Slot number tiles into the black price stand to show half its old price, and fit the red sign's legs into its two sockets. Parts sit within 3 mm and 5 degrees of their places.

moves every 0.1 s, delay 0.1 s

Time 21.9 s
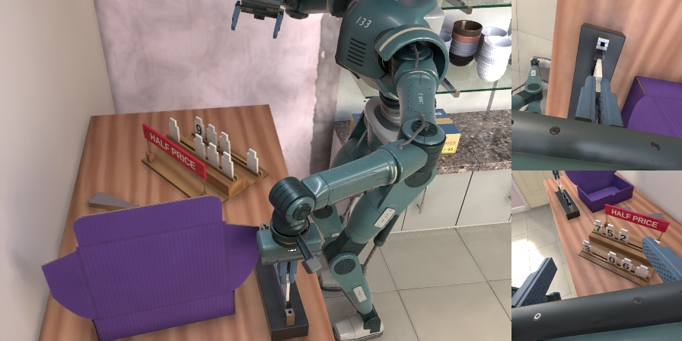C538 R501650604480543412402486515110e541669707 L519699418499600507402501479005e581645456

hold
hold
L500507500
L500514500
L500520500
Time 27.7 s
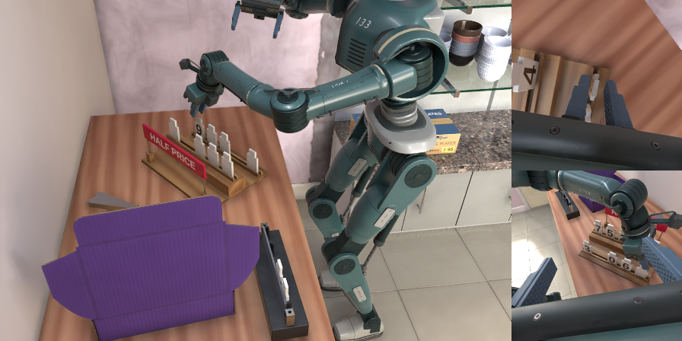C538 R501650604480543412402486515110e541669707 L458707584470590532571499571020e523658510

hold
hold
hold
L500508502
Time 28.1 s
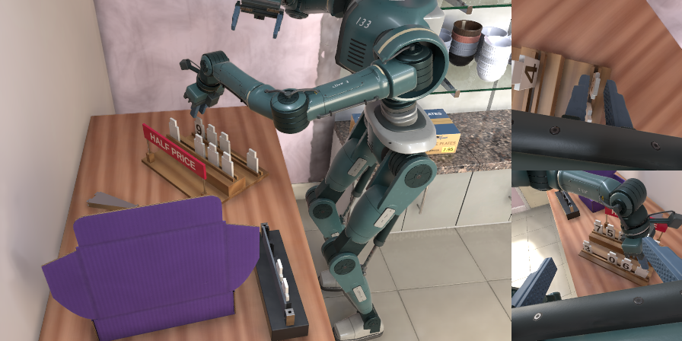C538 R501650604480543412402486515110e541669707 L458706583470590532570499571020e523658509

L501517502
L501521502
L500519501
L500512500
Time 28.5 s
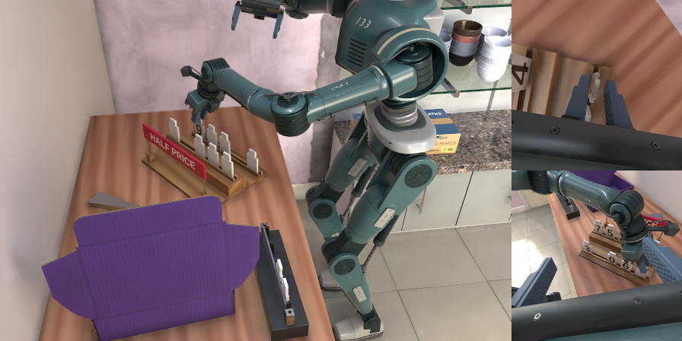C538 R501650604480543412402486515110e541669707 L458714584470590532570499571020e523661511

hold
hold
L500500500
L500500500500500500480
hold
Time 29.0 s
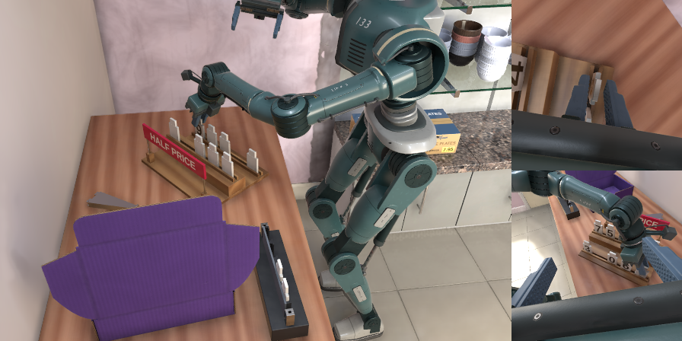C538 R501650604480543412402486515110e541669707 L458715584470590531570499571019e523662511

hold
hold
L500498500
L500490500
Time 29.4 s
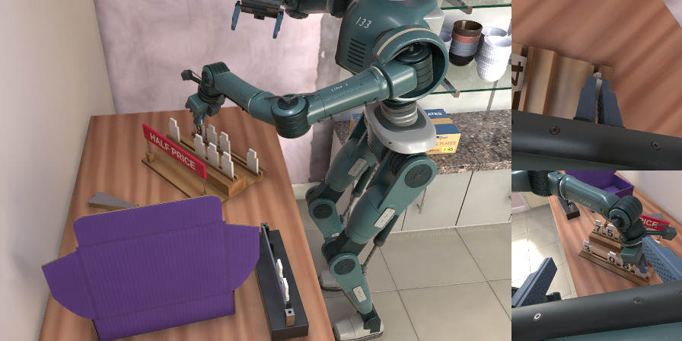C538 R501650604480543412402486515110e541669707 L458715584470590532570499571005e523662511

L500477499500499500500
L501461495500497500500e497477493
Re499503498 L503450488500494500500
L509450473500485500500
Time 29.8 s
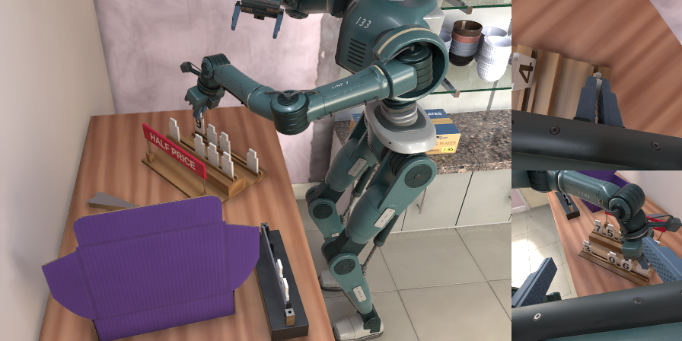C538 R501650604480543412402486515110e541669707 L458703583469590531568499573005e523654507

L514459457500475500500
L517469446500469500500
L520479442500466499500
L521486440500465500500
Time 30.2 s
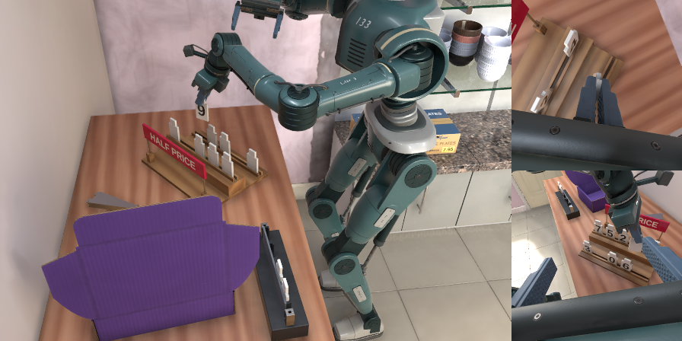C538 R501650604480543412402486515110e541669707 L464687565460590518539499592005e529646492

L522490438500465500500
L523494437500465500500
L523497437500465500500
L524499437500465500500
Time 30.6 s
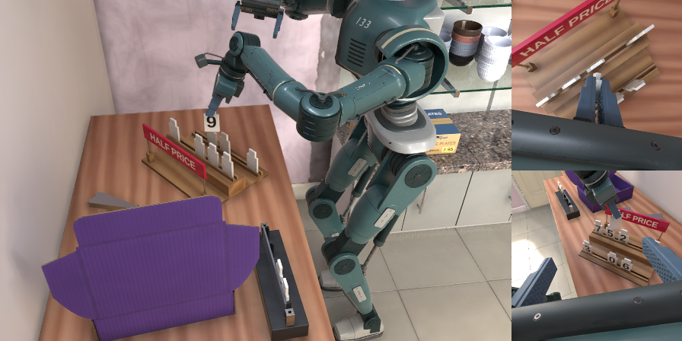C538 R501650604480543412402486515110e541669707 L474683539456590497489499599005e540645478

L525500437500464499500e527496476
L525501437499464499500e527496478
L525501437499465499500e529496478
L526502438500465499500
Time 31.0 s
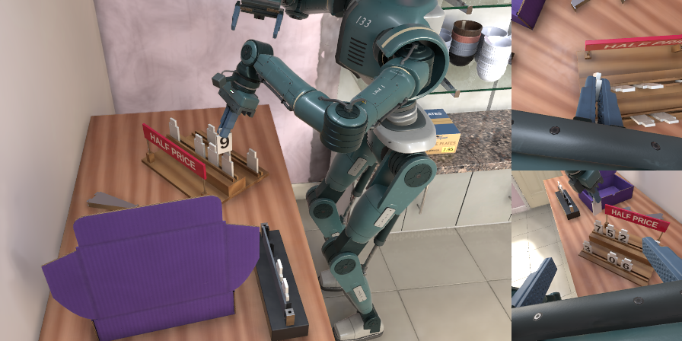C538 R501650604480543412402486515110e541669707 L484683513464590475442499582005e551643468

L526500439500465500500
L526499439500465500500
L526500439499466500500
L527501440500466499500
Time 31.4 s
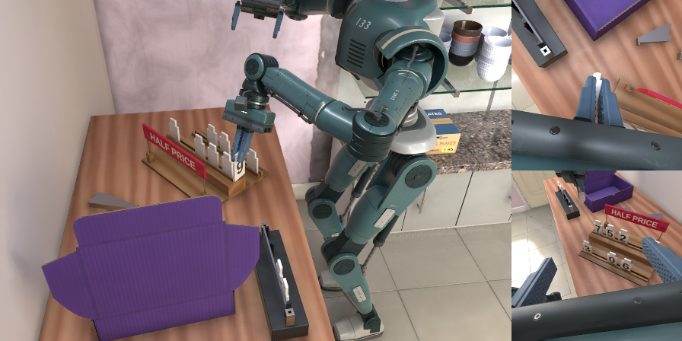C538 R501650604480543412402486515110e540670707 L495683487480590461410499543005e564644461

L527501441500466499500
L527501441500467500500
L527503441499469500500
L524512446499478500500e524499494
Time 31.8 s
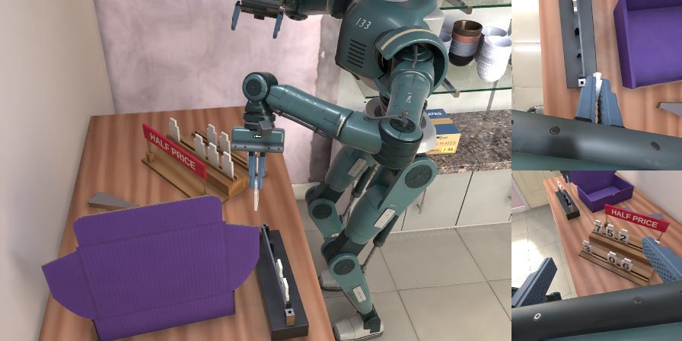C538 R501650604480543412402486515110e540670707 L506683462501590457400500496005e575644457

L519521455500488500500e523500495
L512526473500495500500e515501497
L504525490
L500515500
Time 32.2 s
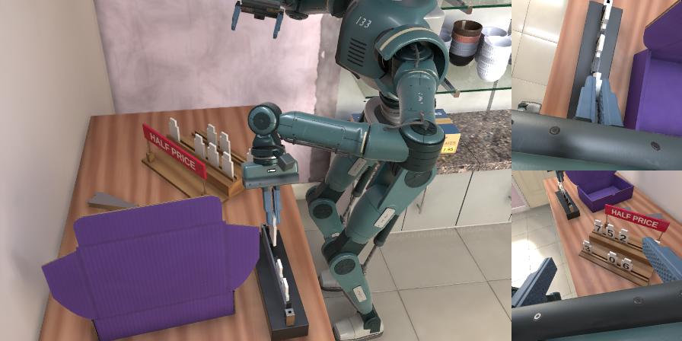C538 R501650604480543412402486515110e541669707 L513692447509590458402500479005e581644456

L499506501
hold
hold
hold
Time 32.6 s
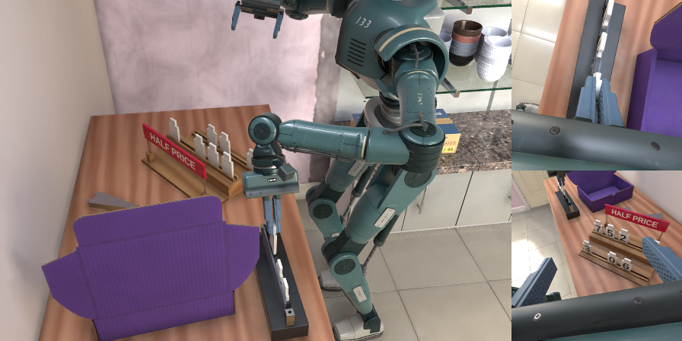C538 R501650604480543412402486515110e541669707 L513694447509590457402500480005e581645456

hold
L500499501
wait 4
L500501499
L500503499
L500505499
L500506499
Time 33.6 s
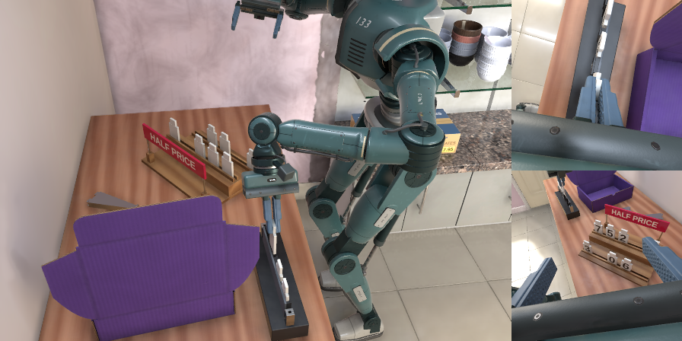C538 R501650604480543412402486515110e541669707 L513695447509590457402500480005e581645456

L500506500
L500506500
L500505500
hold
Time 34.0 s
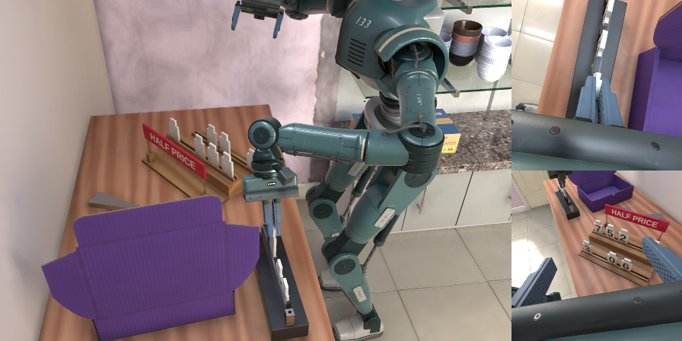C538 R501650604480543412402486515110e541669707 L513697447509590457402500480005e581646456

hold
hold
hold
L500507500
L500514500
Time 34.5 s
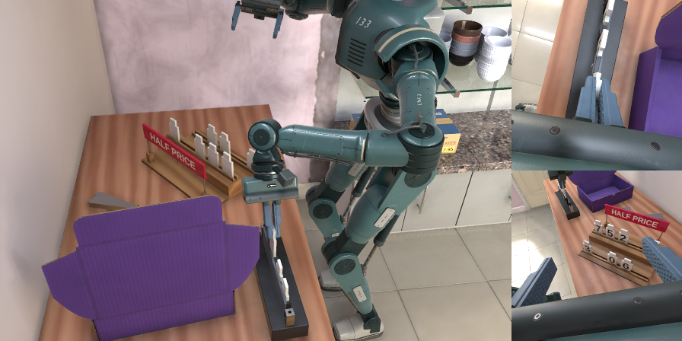C538 R501650604480543412402486515110e541669707 L513698447509590457402500480005e581646456

L500520500
L500520501
L500515501
L500509500
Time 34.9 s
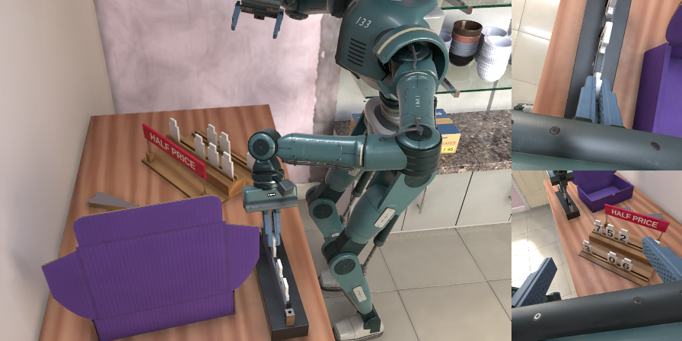C538 R501650604480543412402486515110e541669707 L513706447509590457402500480005e581648456

hold
hold
hold
L500501500500500500515
hold
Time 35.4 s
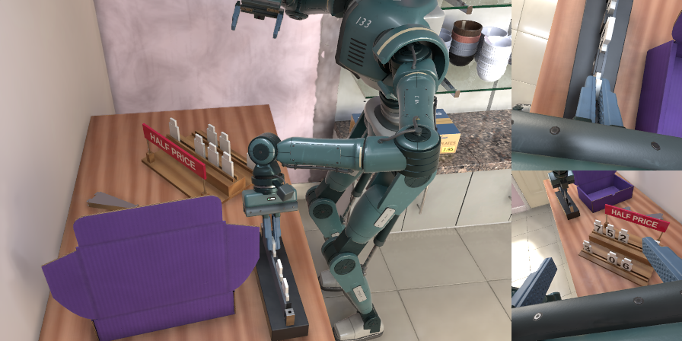C538 R501650604480543412402486515110e541669707 L513707447509590457402500480005e581648456

hold
hold
hold
hold
L500494500
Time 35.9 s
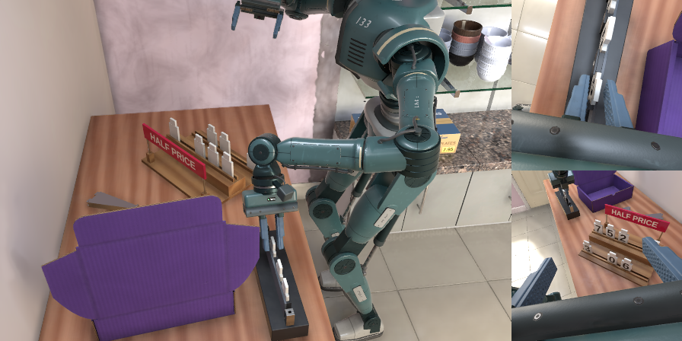C538 R501650604480543412402486515110e541669707 L513707447509590457402500480020e581648456

L500484500
L498470504500502500500
L493458512500506500500
L487461524500517500500
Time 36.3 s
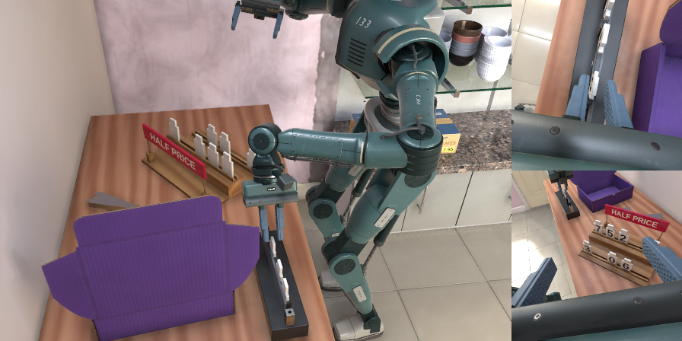C538 R501650604480543412402486515110e541669707 L512696449507590457401500483020e580646456

L480477538500531500500
L476491546500541499500
L474498549501544499500
L475500549501545500500e494498501
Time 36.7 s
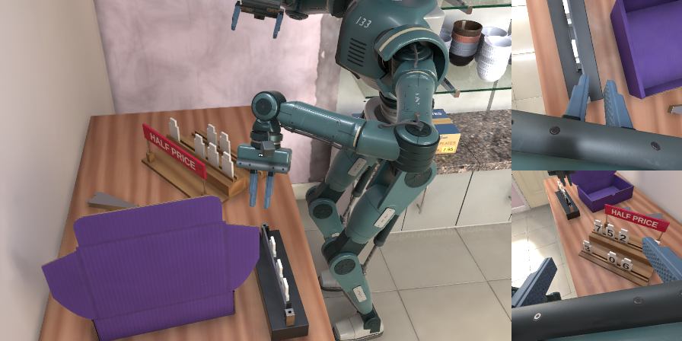C538 R501650604480543412402486515110e541669707 L503690466485590459406501535020e578645456

L475501551501545500500e493497501
L476500551501545500500
L477500552501545499500
L478501552501545499500
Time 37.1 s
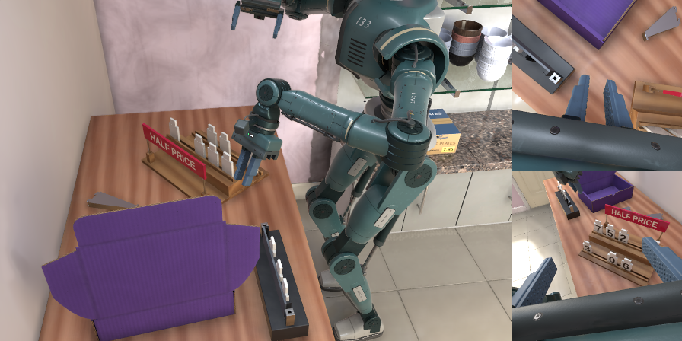C538 R501650604480543412402486515110e541669707 L492690488464591478447500585020e573645458

L478501552500545499500
L478500551500545499500
L479500551500545499500
L480500551500546499500
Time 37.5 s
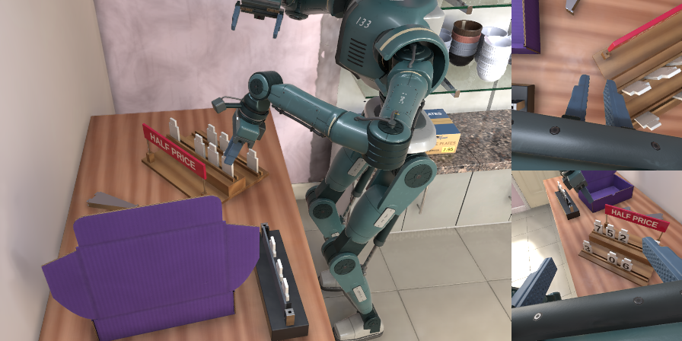C538 R501650604480543412402486515110e541669707 L483690509460591504509500600020e564646461

L481500551500546499500e468499516
L481503551500541500500e464501521
L481508551500534500500
L485515542500523500500
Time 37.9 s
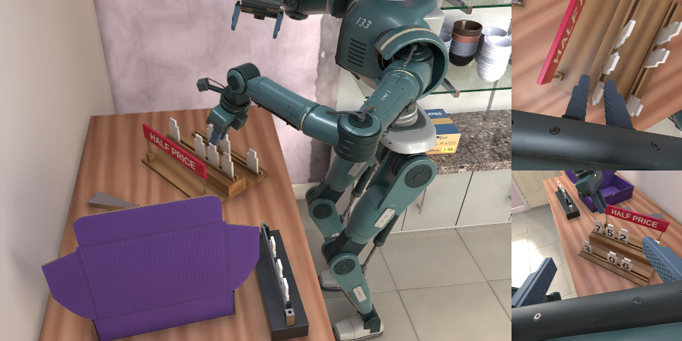C538 R501650604480543412402486515110e541669707 L475691531469592526563499578020e549648470

L492521523500511500500
L497519507
hold
hold
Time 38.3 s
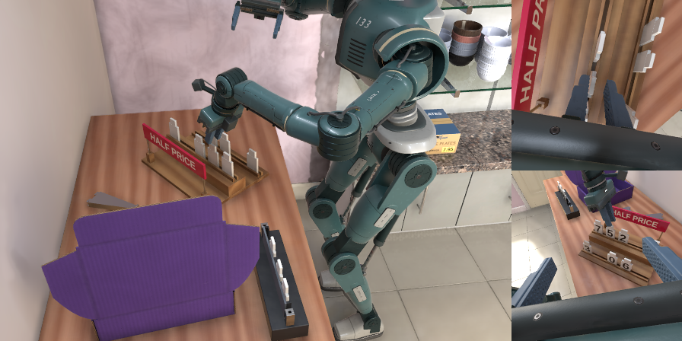C538 R501650604480543412402486515110e541669707 L473698537472592529570499571020e545651473

hold
hold
hold
L500500499
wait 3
L500508499
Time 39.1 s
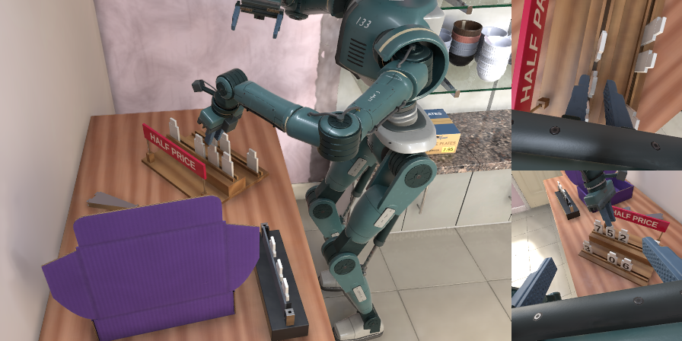C538 R501650604480543412402486515110e541669707 L473698537472592529570499571020e545651473

L499516499500501500500
L499521499
L499519501
L500512501
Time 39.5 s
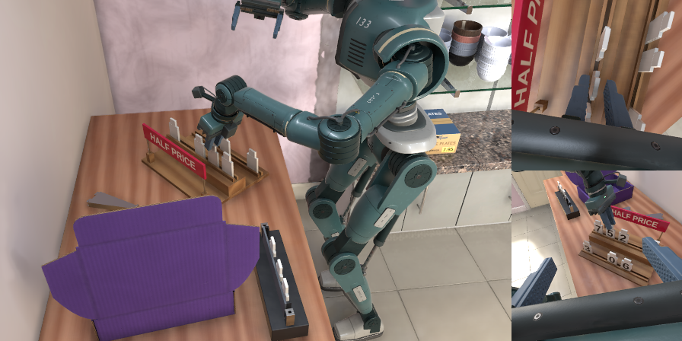C538 R501650604480543412402486515110e541669707 L473704536472592529571499571020e546654474

hold
hold
hold
L500500500500500500480
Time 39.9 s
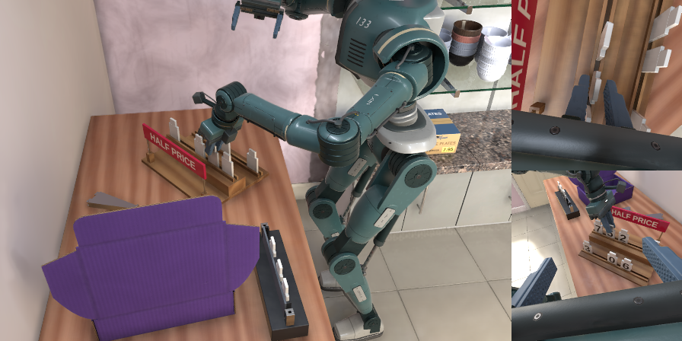C538 R501650604480543412402486515110e541669707 L473706537472592529571499571020e546654474

hold
hold
hold
hold
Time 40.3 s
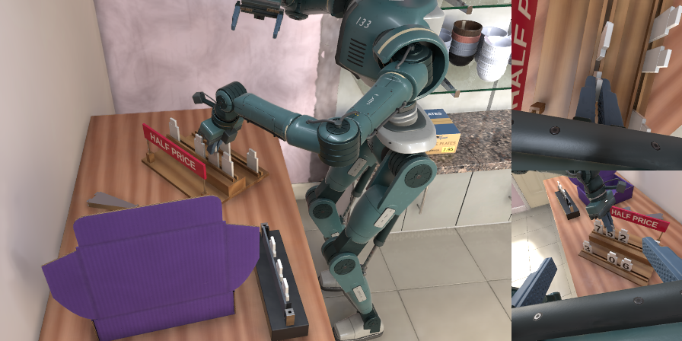C538 R501650604480543412402486515110e541669707 L473706537472592529571499571005e546654474

hold
L500494500
L500483500
L501467497
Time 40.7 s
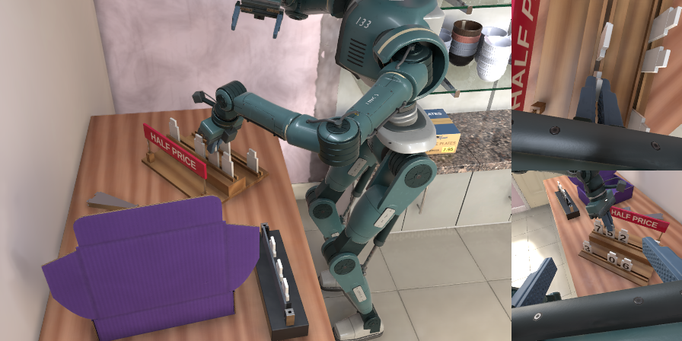C538 R501650604480543412402486515110e541669707 L473703537472592529571499571005e545653474

L503452493500501500500
L510448480500505500500
L519457462500510500500
L527471446500513500500
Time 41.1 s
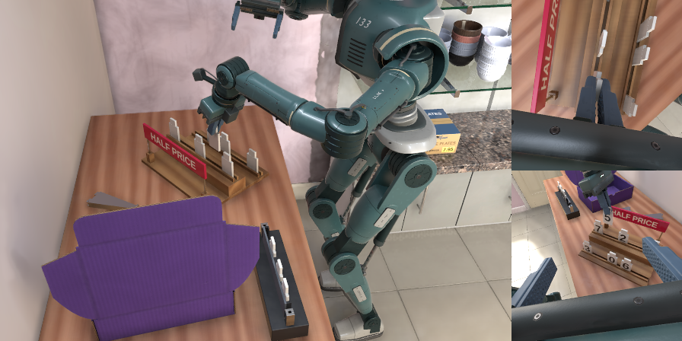C538 R501650604480543412402486515110e541669707 L477684528474591531576500566005e551646468

L530484440500514499500
L531492438500515499500e545495478
L532497437499515499500e544495482
L532499437499515500500e541496486
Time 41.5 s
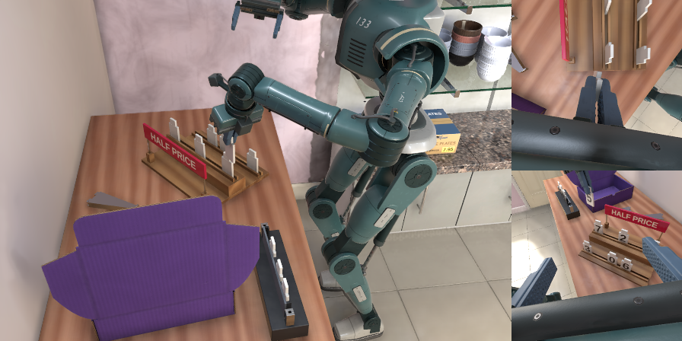C538 R501650604480543412402486515110e541669707 L490679502480591535587500548005e569644459

L532501437500515500500
L532502437500515500500
L532504437499515499500
L529514443499513499500
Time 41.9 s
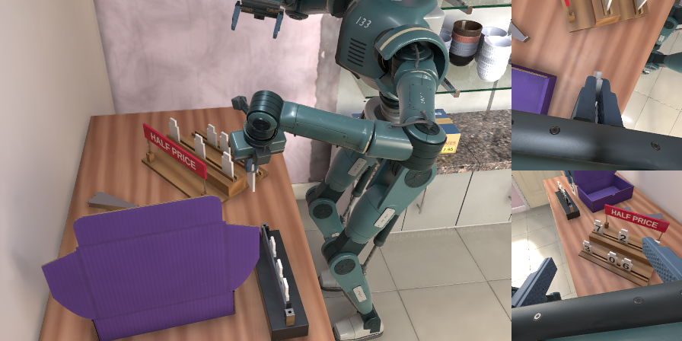C538 R501650604480543412402486515110e541669707 L503680476488591539596500529005e583643455

L524528452500509500500
L516535468500505500500
L507533485
L501524497
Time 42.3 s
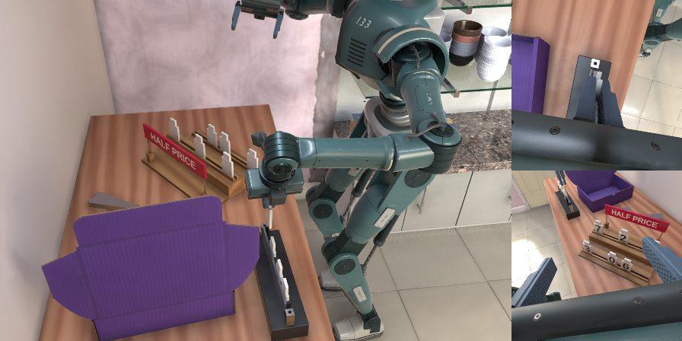C538 R501650604480543412402486515110e541669707 L511692462491591540598500520005e588645455

hold
L500502500
hold
hold
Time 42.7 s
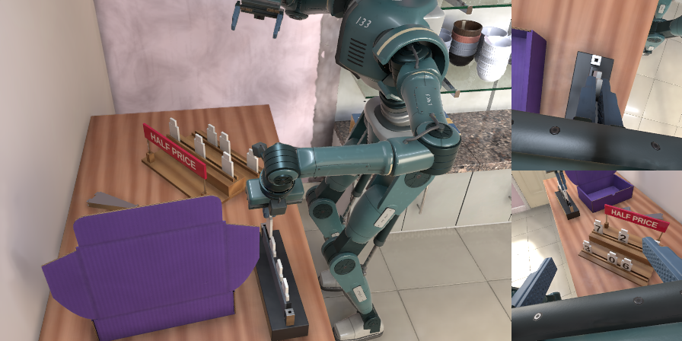C538 R501650604480543412402486515110e541669707 L511695462491592539598501520005e588645455

L499500500
L498501499501500500500
L498503499
L499505500501500499500
L500506500
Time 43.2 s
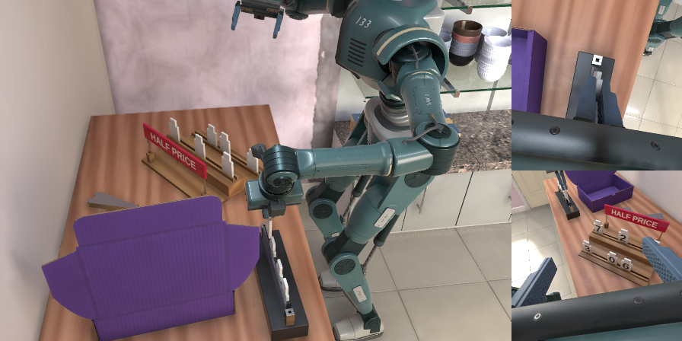C538 R501650604480543412402486515110e541669707 L510696461491591540598500520005e587645455

L500506500
L500506500
L500504500
L500502500
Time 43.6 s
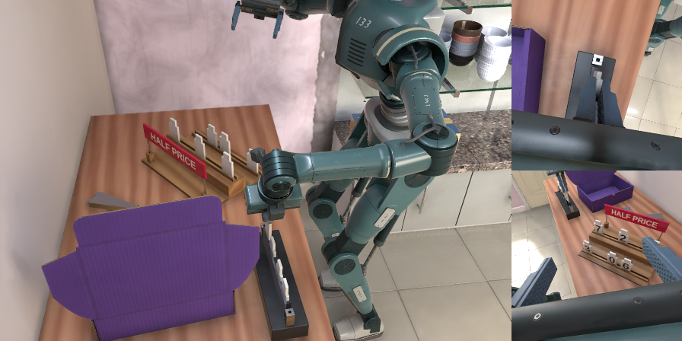C538 R501650604480543412402486515110e541669707 L510698461492591540598499521005e587646455

hold
hold
hold
L500507500
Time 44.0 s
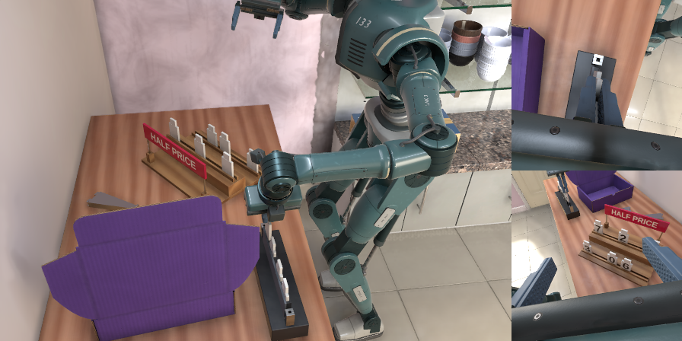C538 R501650604480543412402486515110e541669707 L510698461492591540598499521005e587646455

L500514500
L500520500
L500520500
L500515501
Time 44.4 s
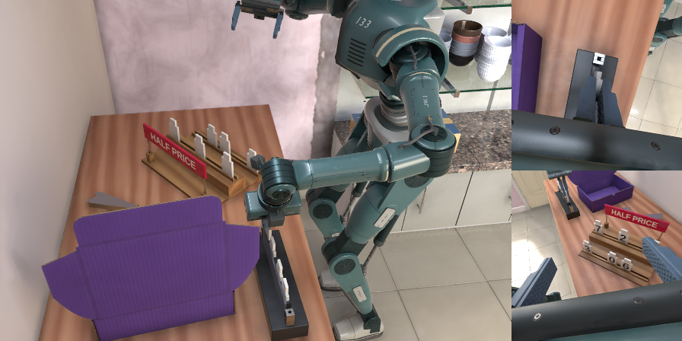C538 R501650604480543412402486515110e541669707 L510704461492591540598499521005e587647455

L500508501
L500503500
hold
hold
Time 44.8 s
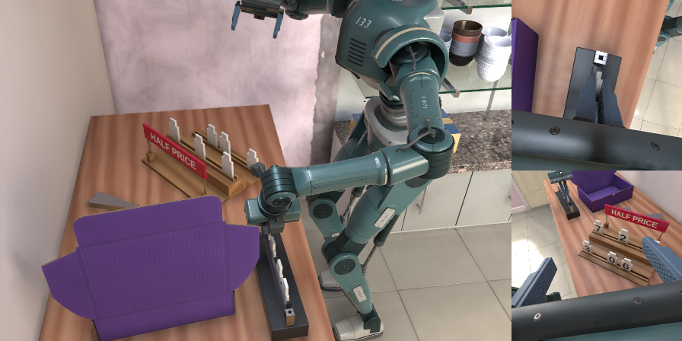C538 R501650604480543412402486515110e541669707 L510707461492591540598500521005e586648455

hold
hold
hold
L500501500500500500515
hold
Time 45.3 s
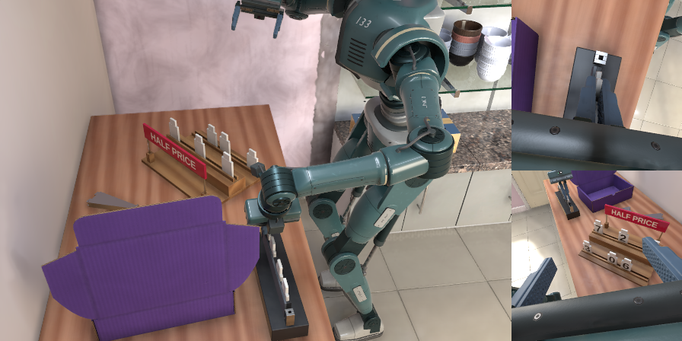C538 R501650604480543412402486515110e541669707 L510707461492591540598499521005e586648455

L500501500
hold
hold
L500492500
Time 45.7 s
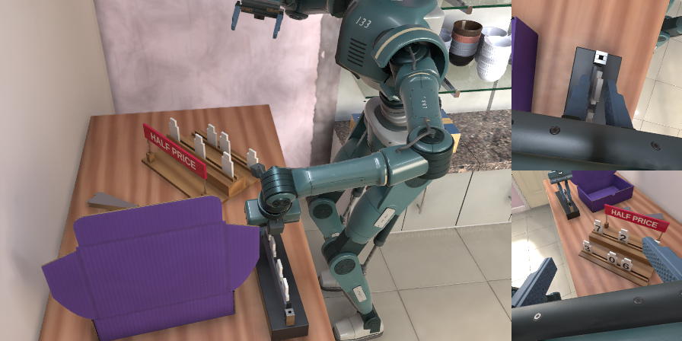C538 R501650604480543412402486515110e541669707 L510708461492591540598499521020e586648455

L500482500
L495469505500499500500
L488459513500498500500
L475463526499495500500e483493501
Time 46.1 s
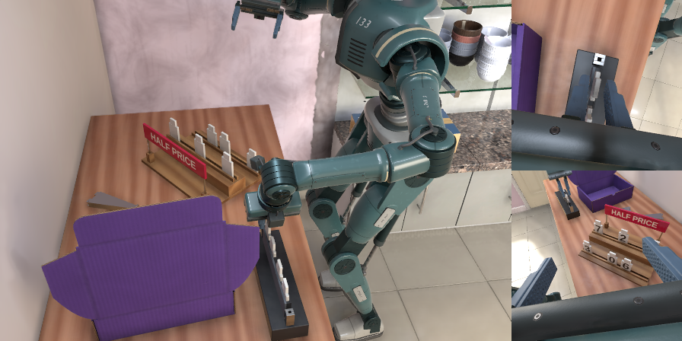C538 R501650604480543412402486515110e541669707 L509698463492591540598500522020e586646455

L463476539499491500500
L456488547499489500500
L455496550499488500500
L454499550499488500500
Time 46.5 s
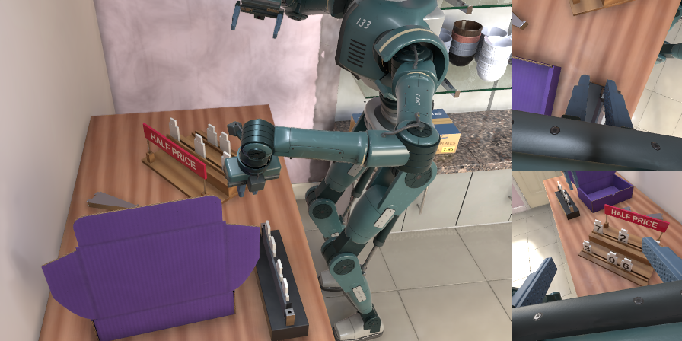C538 R501650604480543412402486515110e540670707 L493689479487592538594500534020e573646458

L454500550500488501500
L454500550500488501500
L455499549499488500500
L455499549499488500500
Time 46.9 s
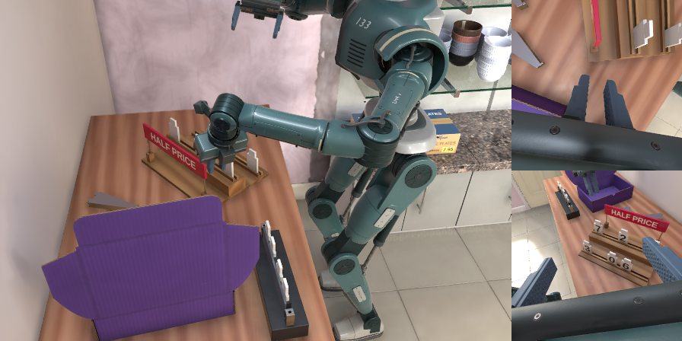C538 R501650604480543412402486515110e540670707 L474690500481592534587499549020e554647466

L454499549499488501500
L454500549499488501500
L454500548499488500500
L456500547499489500500
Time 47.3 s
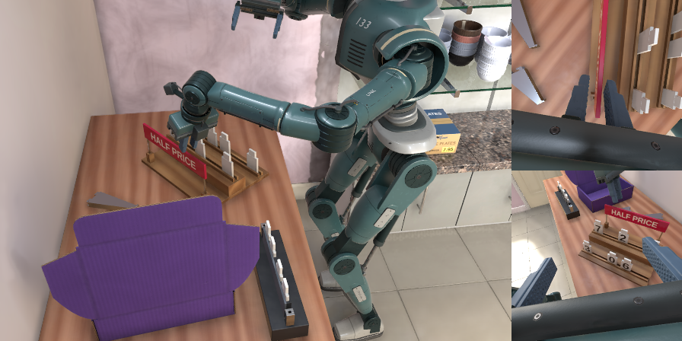C538 R501650604480543412402486515110e540670707 L455689521476593529577500563020e536646482

L459501544499492501500
L469506533500495501500
L481513519
L492513507
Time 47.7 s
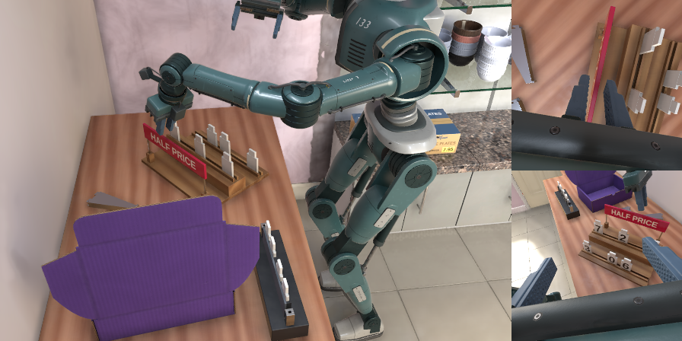C538 R501650604480543412402486516110e540670707 L441691538474593526570500571020e525646499

L497507502
hold
hold
L501504501
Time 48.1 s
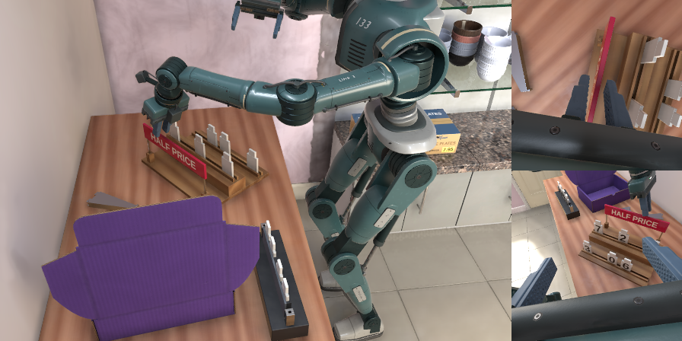C538 R501650604480543412402486515110e540670707 L439694539473593527570500571020e524646500

L502509502
L502515502
L501518501
L500517501
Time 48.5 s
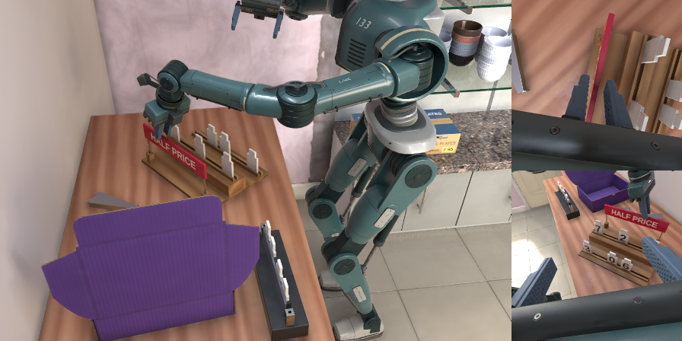C538 R501650604480543412402486515110e540670707 L440698539473593526570500571020e525649500

L500512501
L500507501
hold
hold
